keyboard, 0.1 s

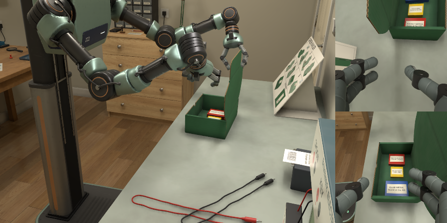R 127 378 1121, 24 64 73, 95 -1 -30, 58, tips 0 -42 146, 12 34 147, -12 33 147. L 300 424 1454, 5 82 -57, -94 24 26, 39, tips 0 29 146, 12 -28 147, -12 -27 146. Base. Camera 601, 0 41 91, 100 0 0

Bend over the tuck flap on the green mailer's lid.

R> d14 r10 s12 i3 e1 l1 x16 thumb 0 4 0 index 0 3 0 middle 0 3 0 L> d4 r9 s13 k3 q1 x4
